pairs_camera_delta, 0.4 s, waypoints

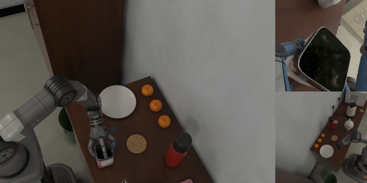R -154 274 1327, 20 98 10, -95 21 -22, 67, tips 0 -44 123, 88 0 116, 0 37 123, -88 0 116. Camera 2189, 8 -52 -85

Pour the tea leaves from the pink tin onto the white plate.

position x=+0 y=+0 z=-2 grip=-15 thumb thumb_x=+0 thumb_y=+32 thumb_z=-10 index index_x=-3 index_y=+0 index_z=+2 middle middle_x=+0 middle_y=-41 middle_z=-20 ring ring_x=+3 ring_y=+0 ring_z=+2
